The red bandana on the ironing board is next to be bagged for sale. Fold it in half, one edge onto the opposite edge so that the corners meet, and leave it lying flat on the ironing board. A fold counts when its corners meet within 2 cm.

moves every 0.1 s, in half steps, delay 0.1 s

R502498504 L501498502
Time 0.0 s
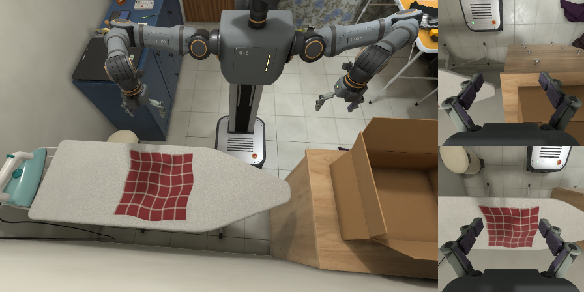C565 R429661364500600500600500490106e407629438 L604661362500600500600500490106e660620419

R501496502e500496500 L501496502e500496500
R499486503e500488500 L502488504e501490497
R499474503e499478498 L502474504e503484497
R499458503e500460500 L502458504e502462499
R502444504e503432505 L501444502e495432509
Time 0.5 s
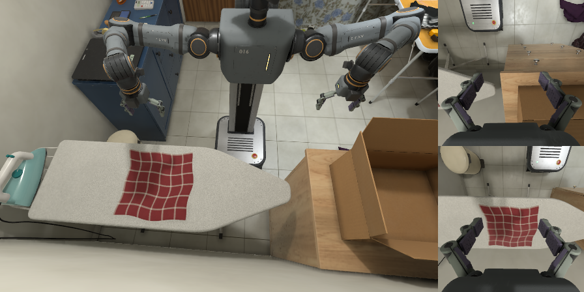C565 R429658363500600500600500490106e407626438 L604658362500600500600500490106e660617419

R502430504e510398513 L501432502e485398520
R502426504e511388515 L501428502e482386524
R500430504e509408509 L502430504e489406514
R501436502e503428503 L501436502e496428506
R500438500e503432501 L501436502e497432503
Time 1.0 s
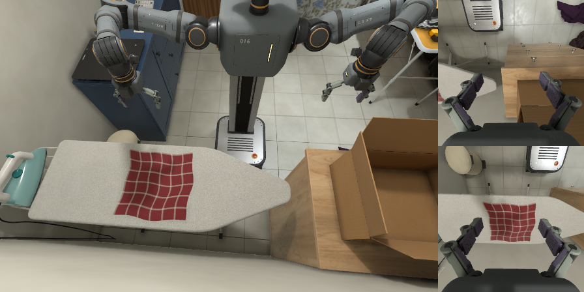C565 R429646364500600500600500490106e408610439 L604646362500600500600500490106e658601422

R500438500e503434501 L500438500e497434503
R501440502e499446498 L501442502e501446497
R502440504e500442500 L502440504e500442500
R502440504e500442500 L502440504e500442500
R502442504e500442500 L502442504e500442500
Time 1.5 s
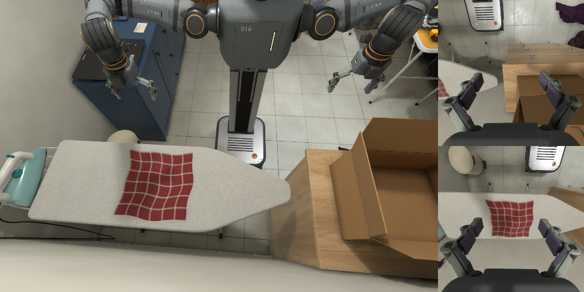C565 R429633364500600500600500490106e408595440 L604633362500600500600500490106e658587422

R500444504e499448498 L501444502e503450497
R501444502e500444500 L501444502e500444500
R501442502e500444500 L501444502e500444500
R501442502e500442500 L501442502e500442500
R500446504e495464494 L502448504e509466487
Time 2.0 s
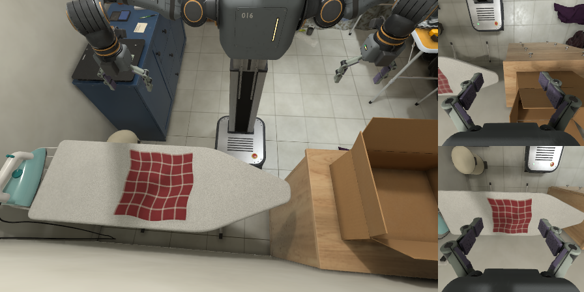C565 R429621363500600500600500490106e408585440 L604622362500600500600500490106e658576422

R500456504e489494485 L502456504e517496475
R501472502e490506487 L502472504e514508478
R501486502 L501486502
hold
hold
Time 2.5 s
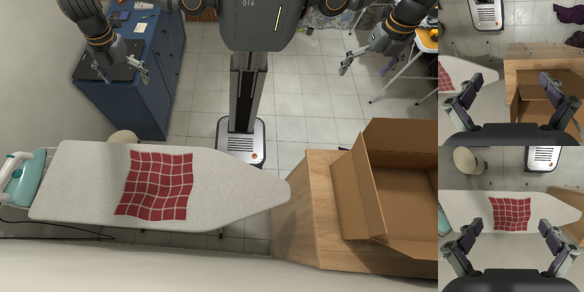C565 R429616363500600500600500490106e407584438 L604616362500600500600500491106e660575419

hold
hold
L501498502498502501500
L500500496496506502500
L499502487494514501500
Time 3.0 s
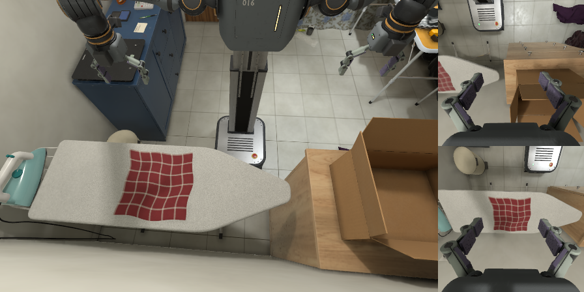C565 R429616364500600500600500490106e407584438 L604616362500600500599500490106e660576418

L495502480489522501500
L492502473485532500500
L488502464478542501500
L485502454473550499500
L485502445468560497500
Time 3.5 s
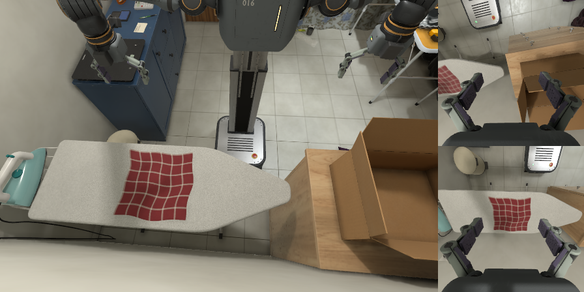C565 R429616364500600500600500490106e407583438 L602617357498600491596499471106e659572420

L484500437464568494500
L479498430460578490500
L478492424455586483500
L473486422451594476500
L468480418446602470500
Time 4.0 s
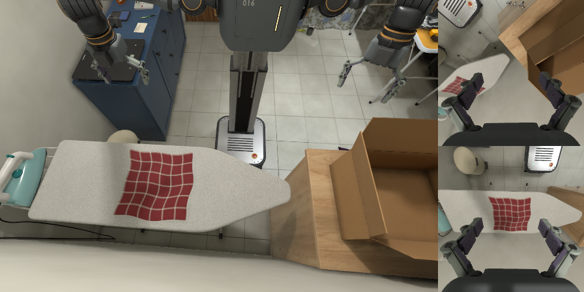C565 R429616363500600500600500490106e407583438 L598617342493594466565478427106e658571419

R500498504 L463474416443606463500
L460468413437612454500
L454458411428616445500
L449448409420620436500
L440438409410622425500
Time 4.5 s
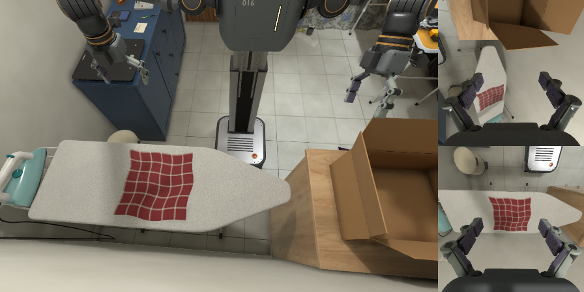C565 R429616363500600500600500490106e407583438 L590611324482576438488435425106e655563419

L429428414400624417500
L414424430394626410500
L401430453394626410500
L395448483398624413500
L394476514407622418500
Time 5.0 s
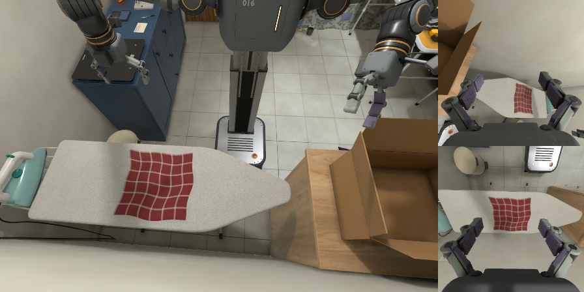C565 R429616363500600500600500490106e407583438 L573598311454543422419444517106e649553416

L399504543416620424500
L410532568428620430500
L427556589441618435500
L449574603452614439500
L470584611463606444500
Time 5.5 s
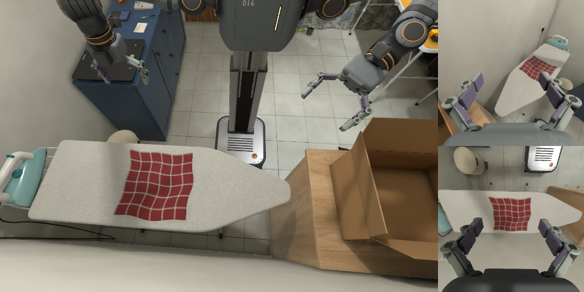C565 R429616363500600500600500490106e407583438 L557602321423540450446502584106e645548411

L491586610473598451500
L509582604480590456500
L521574594487580462500
L529562581492568468500
L530548565495554476500
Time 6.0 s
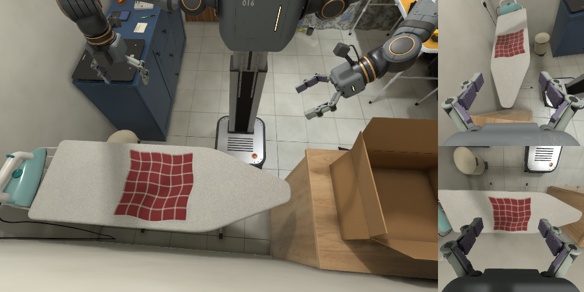C565 R429616363500600500600500490106e407583438 L556620342421561495515527595106e639544404

L527534549499538483500
L520522533499524489500
hold
L507504510
hold
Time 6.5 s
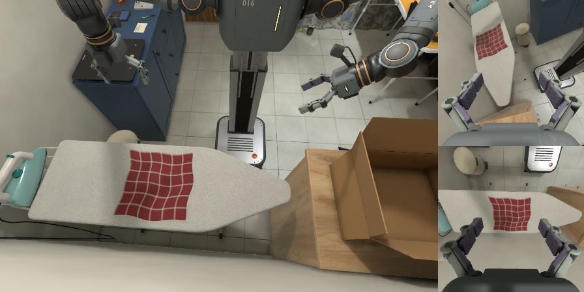C565 R429616363500600500600500490106e407583438 L559624348426567508534526591106e638544403

hold
hold
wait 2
L505496506
hold
hold
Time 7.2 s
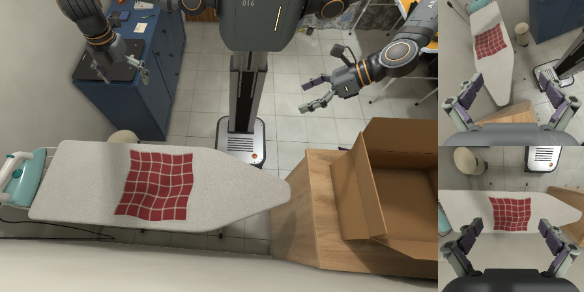C565 R429616363500600500600500490106e407583438 L560624348426567508534526590106e639545403

hold
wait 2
R499500503
R497502497497504499500
R491506486495510498500
R485514472489518496500e495540485
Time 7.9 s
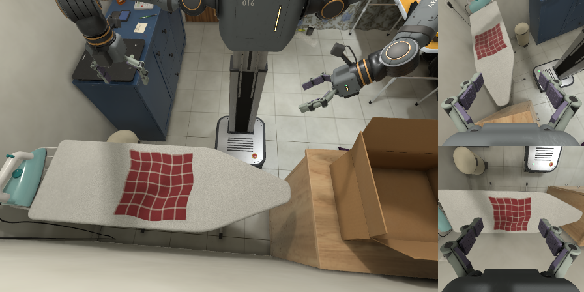C565 R428616363500600500599500489106e407583438 L560624348426567508534526591106e639545403

R476522458486528493500e493556475
R469534444484538490500e493584466
R461546430483548488500e498596461
R457560421483558486500e505606454
R458576414483564483500e515620447
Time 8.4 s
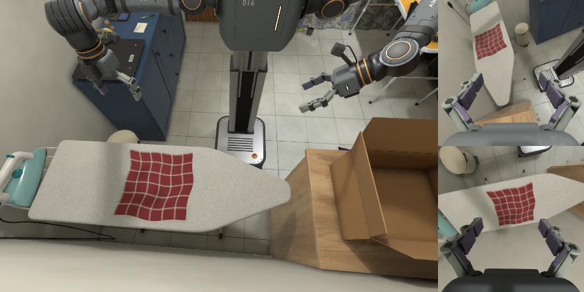C565 R423622353505599490594492468106e406595433 L560624348426567508534526591106e639545403

R462592409486572480500
R471610410492576477500
R483628411497580475500
R500646414504582476500
R518658421509580476500
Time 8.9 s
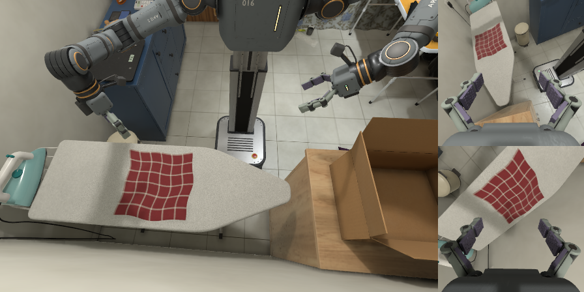C565 R415642335512597479565476428106e410619421 L560624348426567508534526591106e639545403

R542664430514578478500
R563664440519572480500
R581660451523566483500
R595650462526558486500
R602636473526552490500
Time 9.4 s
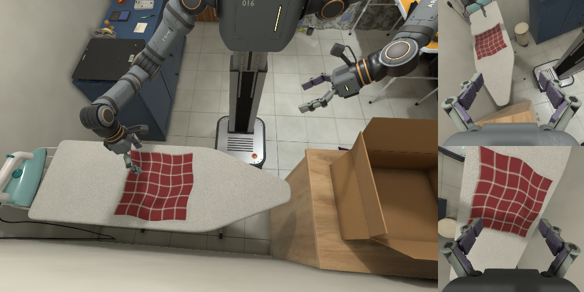C565 R424675321518597484518480404106e428643408 L560624348426567508534526591106e639545403

R603618481525542493500
R598598488523534494500
R588576494520526495500
R572556498514520498500
R549536501509514500500
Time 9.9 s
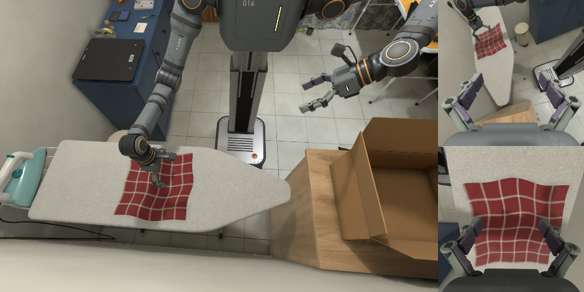C565 R443696317521598495491497400106e447653399 L560624348426567508534526591106e639545403

R528520503
hold
hold
R501498502
hold
hold
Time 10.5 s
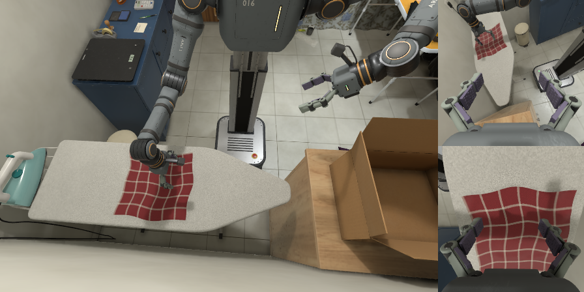C565 R448700317520598497487500401106e453656398 L560624348426567508534526591106e639545403

hold
hold
R499496503
R500496504
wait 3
L502498504533472496500
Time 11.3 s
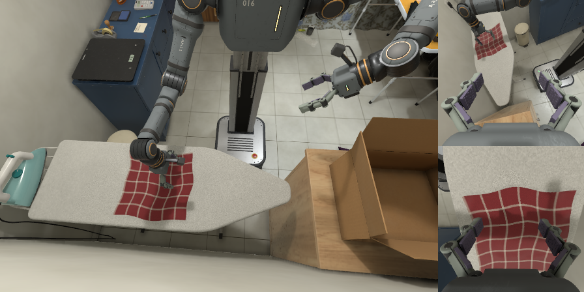C565 R448700317520598497487500401106e453656398 L560624348426567508534526591106e639545403

L502498504565442494500
L502498504592416490500
L500500504603406490500
L502500504605404489500
L502498504608402490500
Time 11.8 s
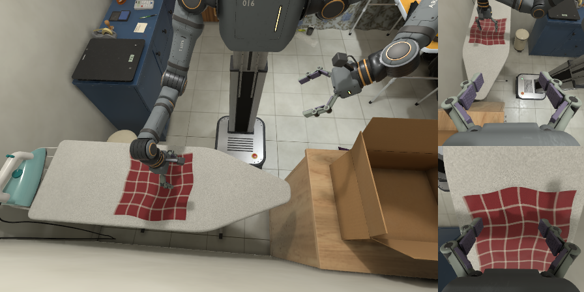C565 R448700317520598497487500401106e453656398 L560624348426567509499486599106e639545403

L502498504608402490500
L502498504608402490500
L502498504608404490500
L502498504608404490500
L502498504608404490500
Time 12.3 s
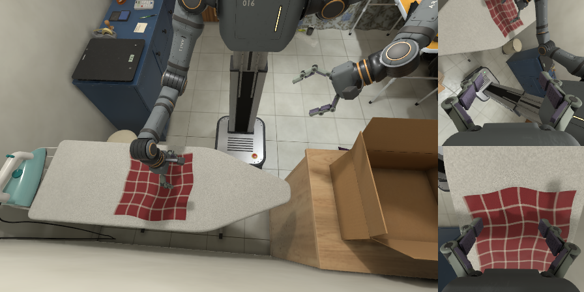C565 R448700317520598497487500401106e453656398 L560624348426566509440428535106e640545403

L500498504607402488500
L500498504607402488500
L502498504607402488500
L502498504608402490500
L502498504608402490500
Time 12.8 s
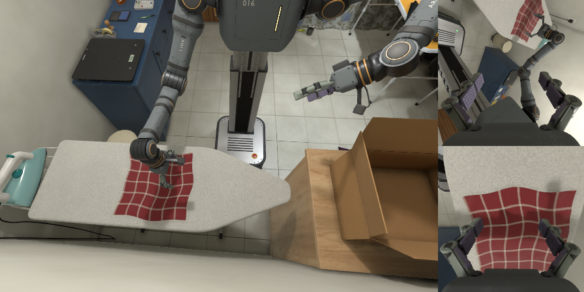C565 R448700317520598497487500401106e453656398 L560624348426567508443444440106e640545404

L502498504608402490500
L502498504608404490500
L502498504608404490500
L502498504601408490500
L502500504575432491500
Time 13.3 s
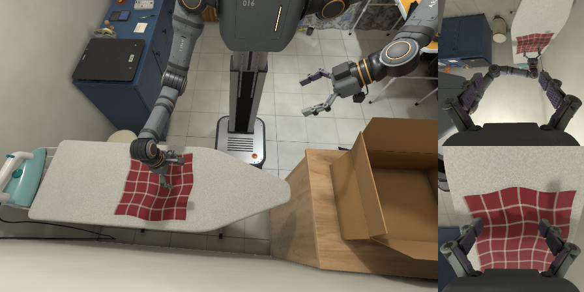C565 R448700317520598497487500401106e453656398 L560624348426567508499510401106e640545404

hold
hold
L502498504504496500500
hold
hold
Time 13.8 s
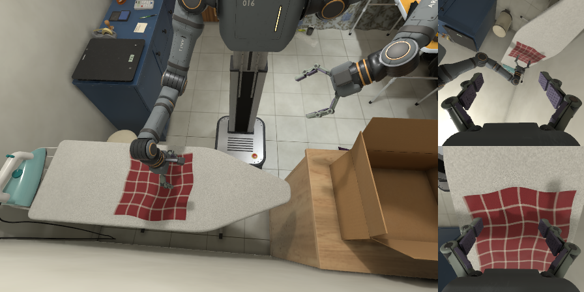C565 R448700317520598497487500401106e453656398 L560624348426567508522535409106e639545403

hold
L489486485502486508500
L477474464501474517500
L469466448502462523500
L470464439503458525500
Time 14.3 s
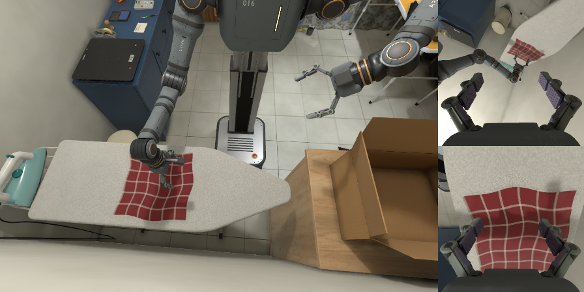C565 R448700317520598497487500401106e453656398 L558622345423563503527537411106e639544403

L473464437505456524500
L479462437505456524500
L483462440507456525500
L486460442507456525500
L491460447508456527500
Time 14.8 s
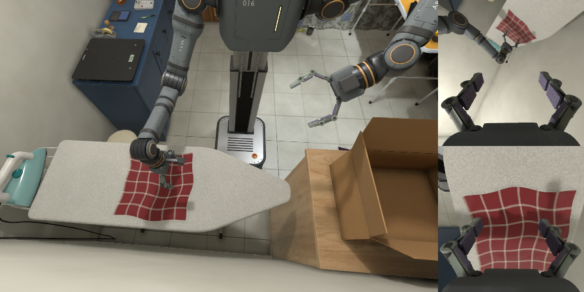C565 R448700317520598497487500401106e453656398 L553616333416552483543545422106e636542402

L494460450508456527500
L500460453510456526500
L508460455509456524500
L514462458510454522500
L522464461511454519500
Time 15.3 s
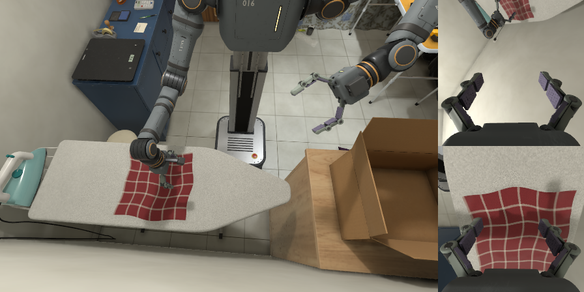C565 R448700317520598497487500401106e453656398 L551608323416539461555558440106e635541403

L531466468513452514500
L543470473514452507500
L553474482515452500500
L564476490517454494497
L572478499519454493500
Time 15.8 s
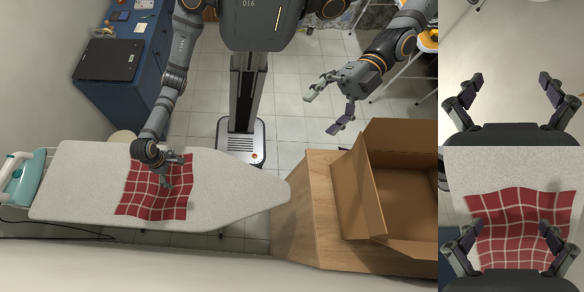C565 R448700317520598497487500401106e453656398 L558602315432538438566568468106e640543411

L577482504520456495493
L570492509524460504500
R501496502500500500500 L559504512526466514497
L535516513525476521500
L516526510523486525500
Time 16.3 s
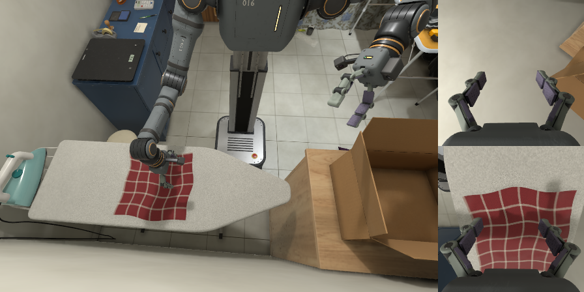C565 R448700317520598497487500401106e453656398 L570600315449547428571570495096e652557417

L498534510519494526496e551714448
L484542508518498529500e532694450
L475550507519500531497e512662459
L471552505516500526500e490672459
L469550505513500523500e462696456
